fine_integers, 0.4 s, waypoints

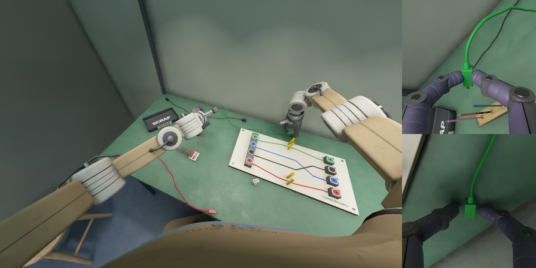R 472 -577 797, -1 -35 -94, 100 -3 0, 23, tips 0 -20 146, 0 19 146. L 558 -112 931, 76 -36 -54, -65 -42 -64, 6, tips 0 10 145, 0 -13 146. Base. Camera 97 -16 1371, 61 -11 -78, -17 -99 0
47210,-57716,79736,20557,20013,-3647,2250,0,-1986,14583,0,1924,14638,55817,-11160,93086,-20691,15663,-13905,619,0,1002,14537,0,-1276,14596,0,0,0

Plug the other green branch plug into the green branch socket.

47036,-57625,79966,20559,20010,-3644,2277,0,-1962,14565,0,1947,14647,55823,-11161,93079,-20688,15661,-13908,0,0,-1260,13280,0,2316,12301,1,5,5
